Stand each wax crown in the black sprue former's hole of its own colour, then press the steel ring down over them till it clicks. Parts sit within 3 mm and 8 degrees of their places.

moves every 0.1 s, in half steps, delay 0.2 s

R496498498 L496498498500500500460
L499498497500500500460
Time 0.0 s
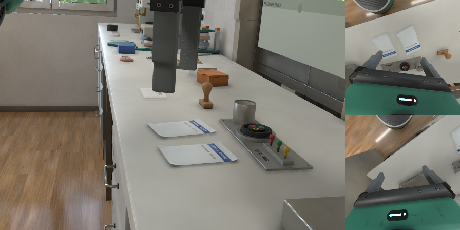C518 R501523356500600500522500597110e459480273 L506530474500600501522499597110e431479530

L502498496500498500460
L511498492500494500460
L521500486500490500461
L538504479500488500500
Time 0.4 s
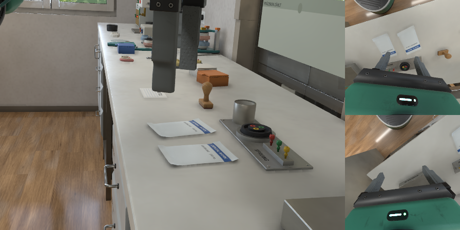C518 R501523356500600500522500597110e459480273 L507530474499600500521500598059e432478529

L553512471500486500500
L566524464501486498500
L573534458499486497500
L577542458498488499500
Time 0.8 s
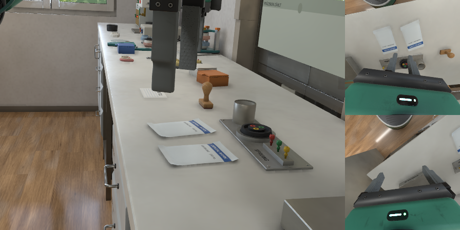C518 R501523356500600500522500597110e459480273 L516533470499600501512499599030e438469523

L576544460498488499500
L576546460499486497500
L577546458499486497500
L577546458499486497500
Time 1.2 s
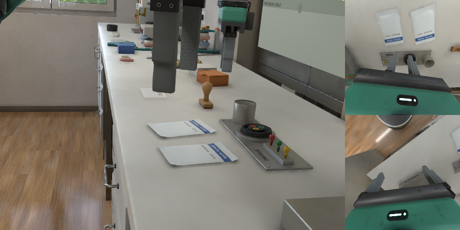C518 R501523356500600500522500597110e459480273 L532542461499600500503500600030e454463511

L577548458499486497500
L574548461498486499500
L567548465500486500500
L556544470501486498500
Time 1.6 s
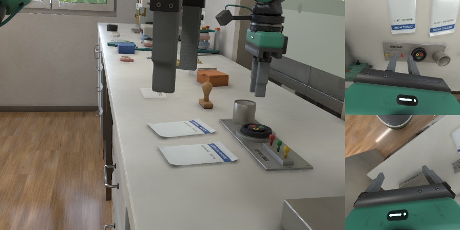C518 R501523356500600500522500597110e459480273 L549552453500600500493500600030e470464497

L540542478499488497500
L525534486499490497500
L512524495
L502514496
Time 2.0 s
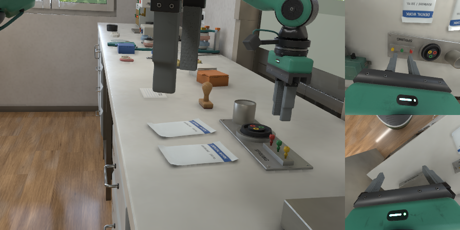C518 R501523356500600500522500597110e459480273 L560562448500600500484500599030e481469486

L498506499
L498502499500498500500
L498498499
hold
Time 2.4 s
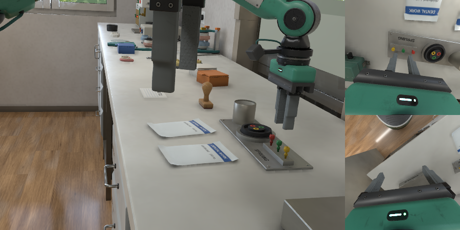C518 R501523356500600500522500597110e459480273 L561565447500600500483500598030e483472484

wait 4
L494494499
hold
hold
hold
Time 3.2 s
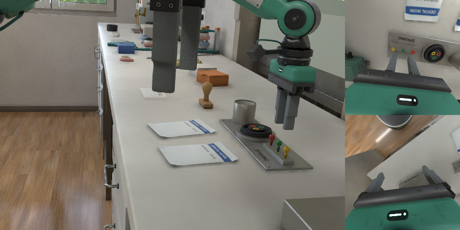C518 R501523356500600500522500597110e459480273 L561565447500600500482500598030e483472484

hold
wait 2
L495502497
L494508499
L493522501
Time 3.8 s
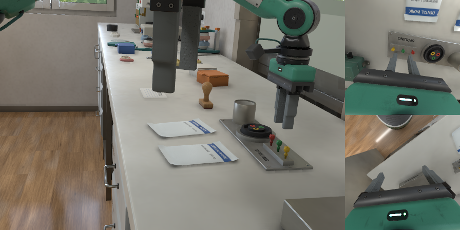C518 R501523356500600500522500597110e459480273 L561565447500600500482500598030e483472484

L493536501500500500497
L494544499
L496542498
L496528498501500498497
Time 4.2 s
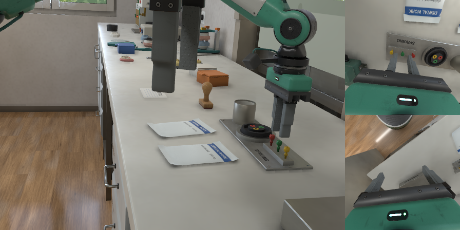C518 R501523356500600500522500597110e459480273 L560571447500600500482500598027e484473484

L496514498
R496498498 L496504498500500500497
hold
hold
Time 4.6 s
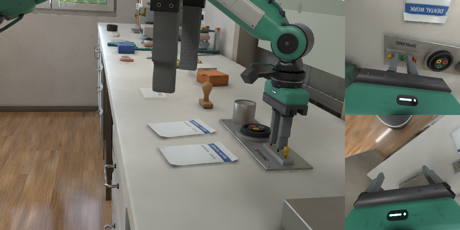C518 R501523356500600500522500597110e459480273 L559577447500600500482500598021e485476484

L498496499500500500497
hold
L496496498501500498497
hold
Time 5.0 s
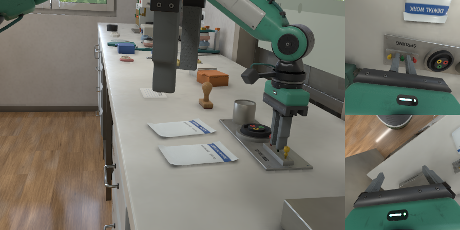C518 R501523356500600500522500597110e459480273 L560577447500600500482500598018e486477484

L498496499500500500497
L498498499
L498498499500500500497
hold
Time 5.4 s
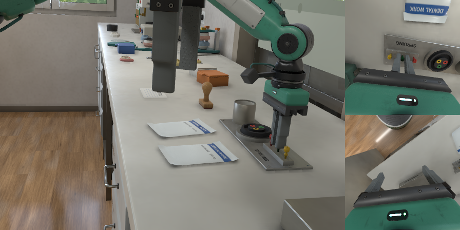C518 R501523356500600500522500597110e459480273 L560577447500600500482500598012e486477484

hold
L496498498500500500496
L496498498500500500508
hold
hold
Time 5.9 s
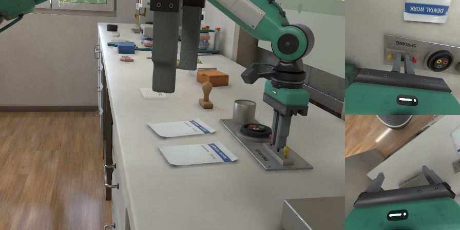C518 R501523356500600500522500597110e459480273 L560577447500600500482500598011e486477484

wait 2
L498492499
L498484499
L498464499
L495448502
L494440512
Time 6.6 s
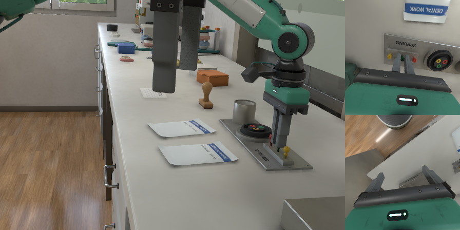C518 R501523356500600500522500597110e459480273 L560576447500600500482500598011e485476484

L494446530
L494464555
L492482574500500500500
L491494588
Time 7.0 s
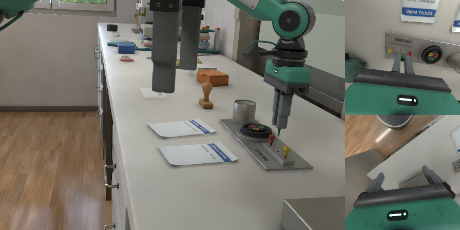C518 R501523356500600500522500597110e459480273 L559565450500600500482500598011e482472487

L490496591
L489496580
L492498561
L494502538
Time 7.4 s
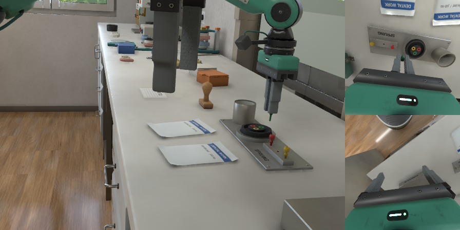C518 R501523356500600500522500597110e459480273 L558563468500600500482500598011e475473497

L496506521
L497506505
L497504501
hold
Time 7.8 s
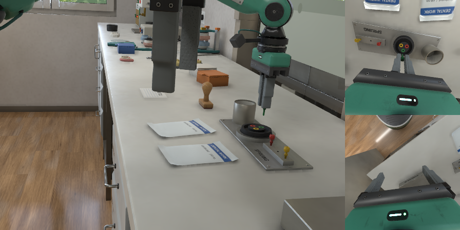C518 R501523356500600500522500597110e459480273 L557564477500600500482500598011e473475501

hold
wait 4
L497500496
L496506496
L495518497
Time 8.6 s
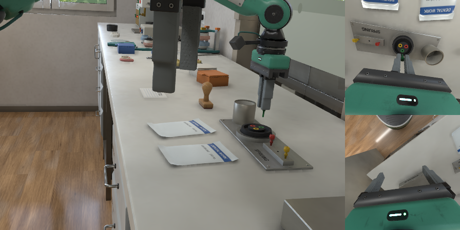C518 R501523356500600500522500597110e459480273 L557565478500600500482500598011e473476502

L496524498
L498522499
L498512499
hold
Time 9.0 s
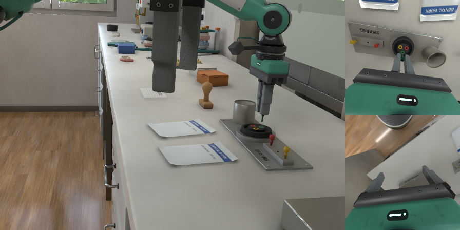C518 R501523356500600500522500597110e459480273 L557569477500600500482500598011e474477501

hold
hold
hold
L496498498
L496500498
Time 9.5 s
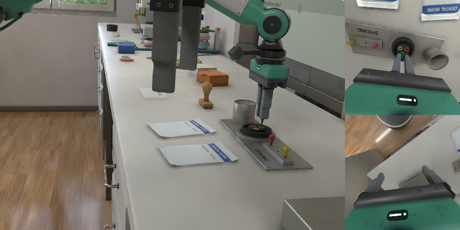C518 R501523356500600500522500597110e459480273 L557571477500600500482500598011e474478501

L496504498
L496506498
L496504498
hold
L498498499
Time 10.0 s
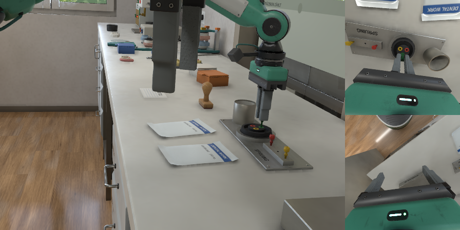C518 R501523356500600500522500597110e459480273 L556572477500600500482500598011e474478501

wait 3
L496500498
L496502498
L496504498
L498504499
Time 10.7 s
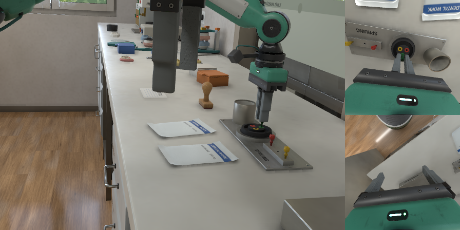C518 R501523356500600500522500597110e459480273 L557573477500600500482500598011e474478501

hold
L496498498501500498513
hold
hold
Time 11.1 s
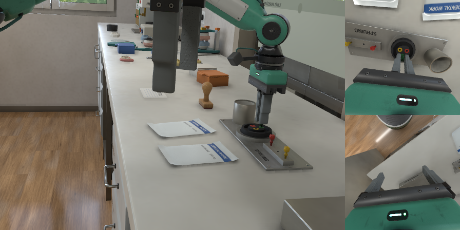C518 R501523356500600500522500597110e459480273 L557574477500600500482500598011e475479501

hold
hold
hold
hold
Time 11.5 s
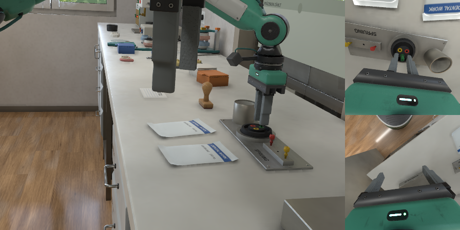C518 R501523356500600500522500597110e459480273 L556574477500600500482500598024e475479501

hold
L498492499
L498486499
L498474499
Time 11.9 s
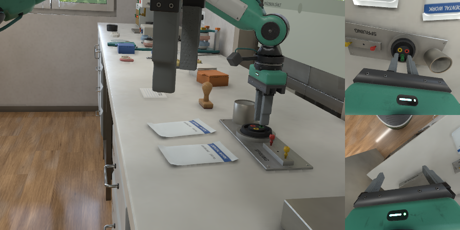C518 R501523356500600500522500597110e459480273 L556574477500600500482500598024e475479501

L497466496
L497470492
L497480483
L501488462
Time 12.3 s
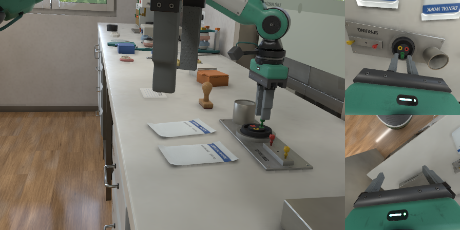C518 R501523356500600500522500597110e459480273 L557570477500600500482500598024e474477501

L505494442
L507498420499500502500e534490450
L508498405
L508496396
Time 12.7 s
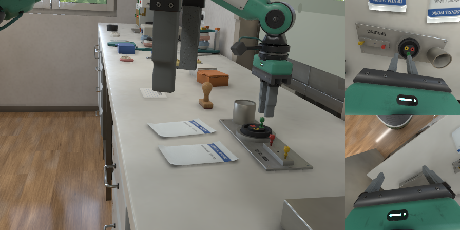C518 R501523356500600500522500597110e459480273 L557567470500600500482500598024e475475498

L508496396
L507500411
L505504428
L503508454
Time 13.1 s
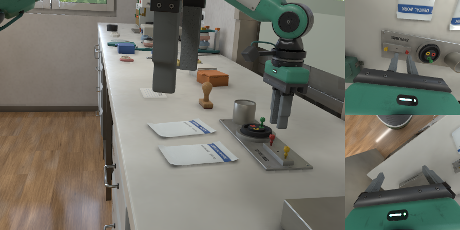C518 R501523356500600500522500597110e459480273 L560567450500600500482500598024e483473486

L502512474
L499510488
L498506495
hold
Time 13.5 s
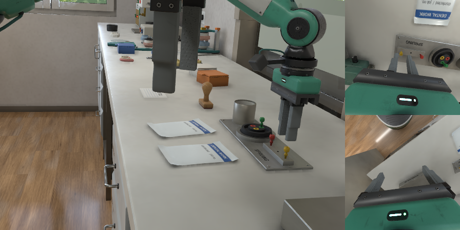C518 R501523356500600500522500597110e459480273 L561569439500600500482500598024e487473479

hold
hold
L496502500
L496508500500500500497
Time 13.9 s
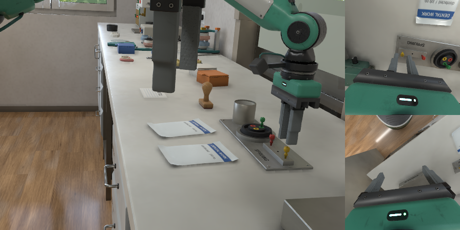C518 R501523356500600500522500597110e459480273 L561571439500600500482500598024e487474479

L495520497
L495528497
L496524498
L498512499
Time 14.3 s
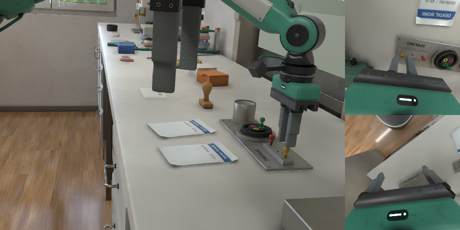C518 R501523356500600500522500597110e459480273 L561573439500600500482500598021e488475479

L496504498
L496500498
hold
L498496499500500500497
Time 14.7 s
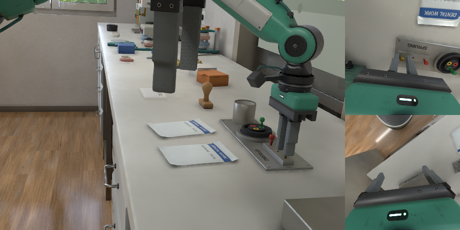C518 R501523356500600500522500597110e459480273 L561577439500600500482500598021e488477478

L498496499500500500496
L496498498500500500497
L496498498
L496498498500500500497
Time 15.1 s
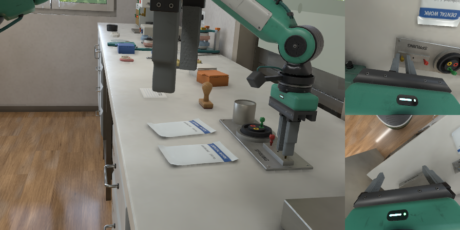C518 R501523356500600500522500597110e459480273 L561577439500600500482500598017e488477478

L498496499
L498496499501500498497
hold
L496498498500500500500
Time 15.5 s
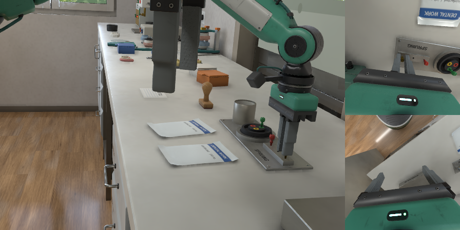C518 R501523356500600500522500597110e459480273 L561577439499600500482500598012e488477478

L496498498500500500496
L498498499500500500508
hold
hold
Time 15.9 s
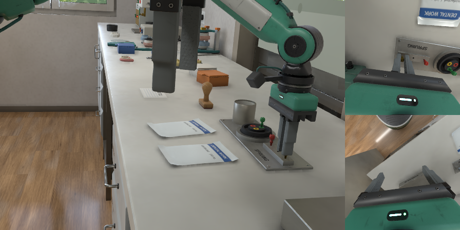C518 R501523356500600500522500597110e459480273 L561577439500600500482500598011e488477478

hold
hold
hold
hold
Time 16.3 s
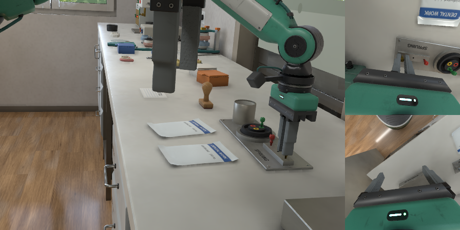C518 R501523356500600500522500597110e459480273 L561577439500600500482500598011e488477478

L496492498
L496484498
L496468500
L496452503
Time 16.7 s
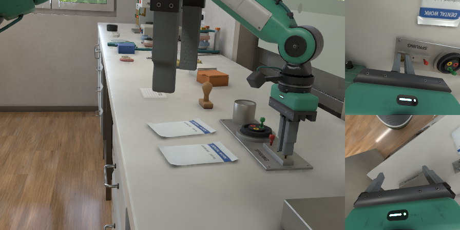C518 R501523356500600500522500597110e459480273 L561577439500600500482500598011e488477478

L495444511
L492446521
L487460543
L483476561
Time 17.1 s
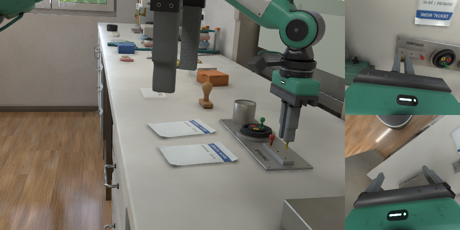C518 R501523356500600500522500597110e459480273 L561569440500600500482500598011e486473480

L479490581
L476496591
L476498591e468508551
L477496585e468506545
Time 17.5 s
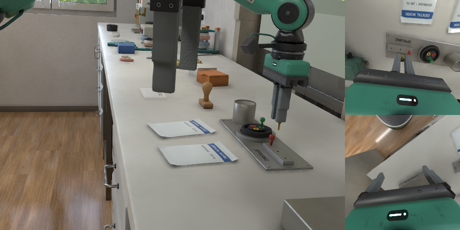C518 R501523356500600500522500597110e459480273 L558563452500600500482500598011e480471489

L481498569e476508535
L484500553e483510525
L491502531e492508512
L495504515
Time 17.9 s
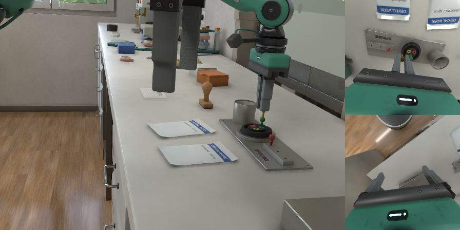C518 R501523356500600500522500597110e459480273 L554563470500600499482501598011e472472500

L496504503
L496504498
hold
hold
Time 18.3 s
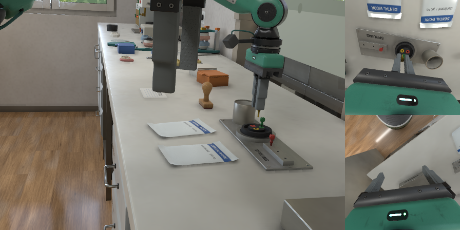C518 R501523356500600500522500597110e459480273 L553564474499600500482500598011e471473502

hold
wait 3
L496502498
L496508498
L496518498
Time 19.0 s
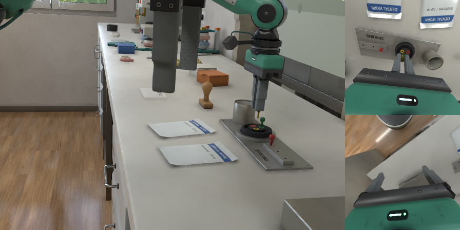C518 R501523356500600500522500597110e459480273 L552565474499600500482500598011e471473502

L496524498
L498520499
L498512499
L496504498
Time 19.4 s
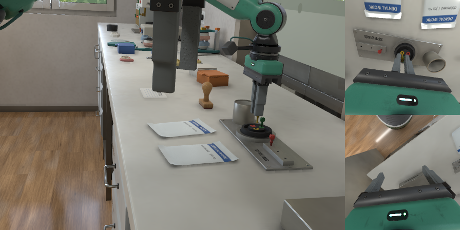C518 R501523356500600500522500597110e459480273 L552569474499600500482500598011e472475502

hold
hold
hold
L498498499
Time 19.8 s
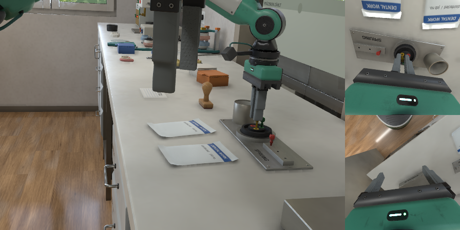C518 R501523356500600500522500597110e459480273 L552571474499600500482500598011e472476502

L498500499
L499502497
L499504497
L496504498
L496504498
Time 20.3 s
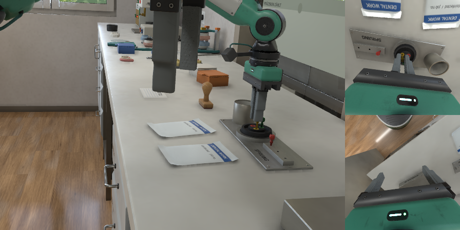C518 R501523356500600500522500597110e459480273 L553572474499600500482500598011e472476502

hold
hold
hold
hold
